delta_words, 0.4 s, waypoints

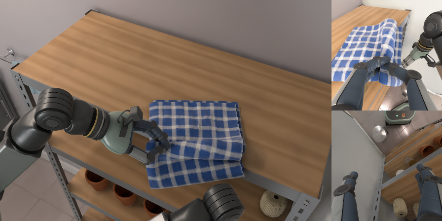R 112 799 287, 2 100 1, -46 0 89, 126, tips 0 -75 146, 12 74 147, -12 74 147. L -4 570 425, 79 60 10, 2 14 -99, 0, tips 0 0 140, 12 0 142, -12 -13 145. Camera 2021, 0 73 69, 100 0 0

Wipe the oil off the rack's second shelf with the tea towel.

R right 0 L left 45 down 107 away 19 tipnear 1 ccw 14 tipleft 7t500482489i500511494m500522490
